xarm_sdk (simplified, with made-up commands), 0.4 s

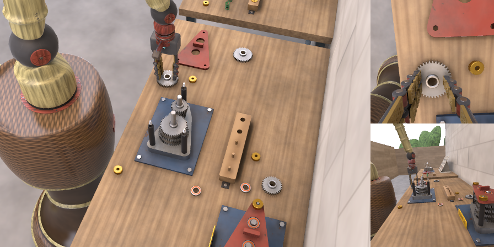R 390 169 873, 0 0 -100, 94 -34 0, 41. Camera 385 -898 2018, 4 59 -80, 100 -6 0
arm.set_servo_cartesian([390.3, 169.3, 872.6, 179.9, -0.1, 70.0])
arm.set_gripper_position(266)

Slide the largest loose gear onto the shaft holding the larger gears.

arm.set_servo_cartesian([391.2, 169.2, 872.5, 179.8, -0.2, 70.0])
arm.set_gripper_position(89)
